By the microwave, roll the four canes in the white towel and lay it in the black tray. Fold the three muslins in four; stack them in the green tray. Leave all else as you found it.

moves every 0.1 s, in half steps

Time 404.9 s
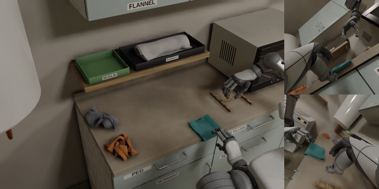C537 R610717532464593489411463473044t514521635i525581635m507581636r488582632e699702481 L588744487457533584515594471057t513486634i525413635m507413636r488412631e547769381

L500514506513492506500i500501500m500501500
L498510506509494505500t500496500i499503500m500502499
L498506506507494504500t500499500i500501500m500501500
L495502509
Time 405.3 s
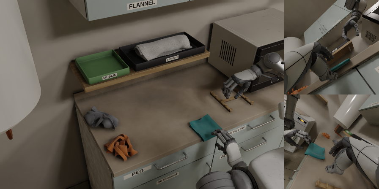C537 R610717532464593489411463473044t514521635i525581635m507581636r488582632e699702481 L588746489452525584512597478053t513484634i525414635m507414635r488413631e548769385

L491500514502498501500
L488498519502498501500
L484498522
L484498524
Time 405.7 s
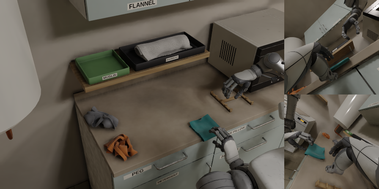C537 R610717532464593489411463473044t514521635i525581635m507581636r488582632e699702481 L585746493451524584512597479054t513484634i525414635m507414636r488413631e548768388

L484498522
L488496517502498501500
L490496512
L494498504
